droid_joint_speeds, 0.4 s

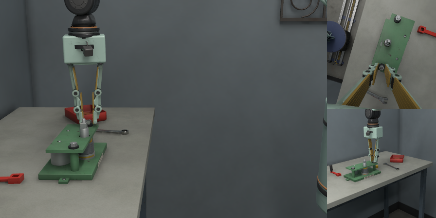R joints 57 45 92 0 43 -103, 490 -706 114, 0 0 -100, 72 -69 0, 26. Torso joints 149. Base. Camera 1315 198 440, -78 -58 -25, -60 80 0

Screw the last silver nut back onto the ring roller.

[0.00, 0.00, 0.00, 0.00, 0.00, -1.10, 0.94, 0.000, 0.000, 0.000, 0.000]
